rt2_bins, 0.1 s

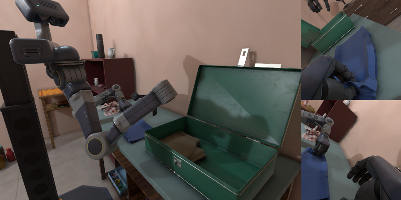R 399 -338 193, 22 41 -88, 42 78 47, 41, tips 15 19 124, 21 75 126, 4 75 125, -13 75 122, -28 77 110. L 425 30 22, 0 -25 -97, 1 97 -25, 0, tips 16 -44 121, 21 -58 125, 4 -57 125, -12 -53 122, -28 -55 109. Base. Camera -27 -923 450, 55 79 -28, 81 -58 -3

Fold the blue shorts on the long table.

0 128 128 128 128 128 128 146 128 128 128 128 128 128 128 128 128 128 128 128 128 128 128 128 127 135 130 128 130 255 128 128 128 128 128 128 128 128 128 128 128 128 128 128 128 128 128 128
